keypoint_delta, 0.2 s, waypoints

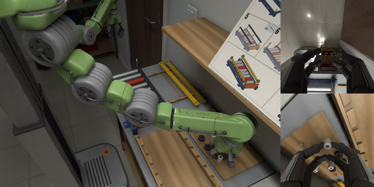R 290 756 443, 3 97 22, -99 0 13, 14, tips 18 -14 146, 18 16 146, -18 6 143, -18 -6 143. L -192 648 1275, 0 100 0, 93 0 38, 31, tips 18 23 147, 18 -23 147, -18 -23 147, -18 23 147. Base. Camera 799, -3 68 73, 100 5 0

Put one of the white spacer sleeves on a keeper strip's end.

R493490507486500500514501497t500510496i500485494m500494497r500506497 L500500500t500500500i500501500m500500500r500500500 B500500500
